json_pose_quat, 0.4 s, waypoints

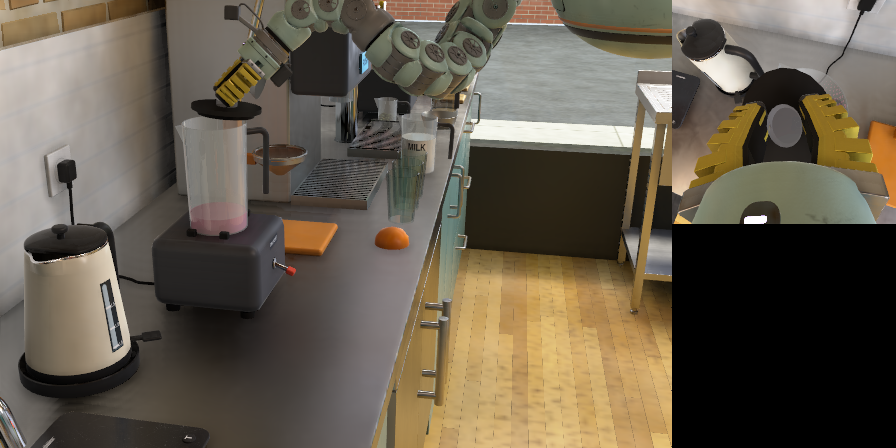R 695 220 386, 67 29 -69, 41 -91 1, 28. Camera 226 1534 663, 19 -92 -35, -98 -21 0
{"arm": {"position": [0.695, 0.220, 0.386], "rotation": [0.078, -0.898, -0.192, -0.389], "gripper": 0.028}}

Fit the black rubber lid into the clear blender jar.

{"arm": {"position": [0.722, 0.214, 0.376], "rotation": [0.078, -0.900, -0.192, -0.382], "gripper": 0.025}}
